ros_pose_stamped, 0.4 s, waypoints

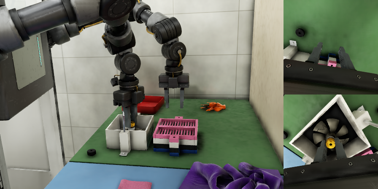R 421 72 66, 0 0 -100, 59 80 0, 22. L 582 206 82, 0 0 -100, 99 -17 0, 44. Base. Camera 500 -850 419, -4 96 -27, 100 3 -5
right_pose: {position: {x: 0.4213, y: 0.0722, z: 0.0663}, orientation: {x: 0.313, y: 0.950, z: 0.000, w: 0.001}}
right_gripper: {position: 0.0221}
left_pose: {position: {x: 0.5824, y: 0.2064, z: 0.0822}, orientation: {x: 0.765, y: 0.644, z: 0.000, w: 0.001}}
left_gripper: {position: 0.0439}
base: {forward: 0.0000, left: 0.0000, turn_left: 0.000}

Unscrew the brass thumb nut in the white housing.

right_pose: {position: {x: 0.4212, y: 0.0723, z: 0.0670}, orientation: {x: -0.054, y: 0.999, z: 0.000, w: 0.001}}
right_gripper: {position: 0.0001}
left_pose: {position: {x: 0.5822, y: 0.2062, z: 0.0822}, orientation: {x: 0.765, y: 0.644, z: 0.000, w: 0.001}}
